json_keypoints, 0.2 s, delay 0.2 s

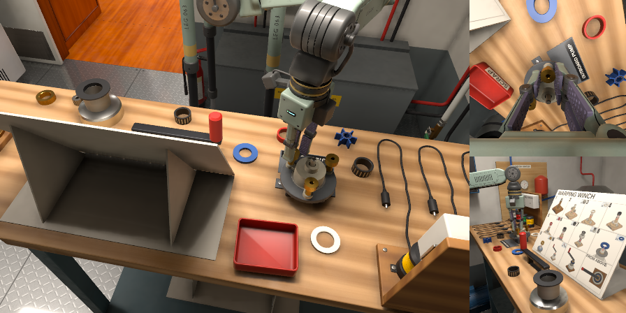R 632 227 94, 0 0 -100, -86 51 0, 22. Base. Camera 1083 185 587, -63 -10 -77, -18 98 2
{"arm": {"points": [631.8, 227.6, 214.2, 650.4, 216.4, 94.3, 614.0, 238.1, 94.1]}, "base": [0.0, 0.0, 0.000]}

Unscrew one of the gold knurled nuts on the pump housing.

{"arm": {"points": [631.6, 227.3, 214.2, 641.7, 231.2, 94.3, 622.6, 223.8, 94.2]}, "base": [0.0, 0.2, 0.000]}
